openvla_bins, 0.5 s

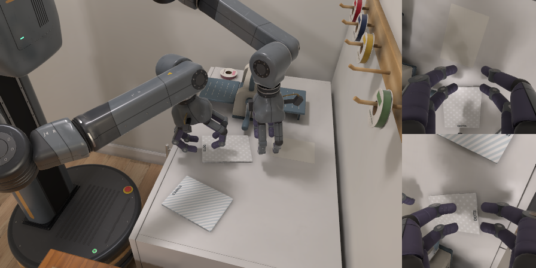R 15 34 981, 31 73 61, -95 17 27, 44, tips 22 -32 156, 22 32 156, -22 32 156, -22 -32 156. L 196 21 971, 10 74 66, 1 66 -75, 49, tips 22 34 176, 22 -34 176, -22 -34 176, -22 34 176. Camera 1512, 0 -75 -66

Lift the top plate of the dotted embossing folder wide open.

131 144 141 128 128 128 74 128 128 128 128 128 128 128 128 128 128 128 128 126 144 142 128 128 128 84 128 128 128 128 128 128 128 128 128 128 128 128
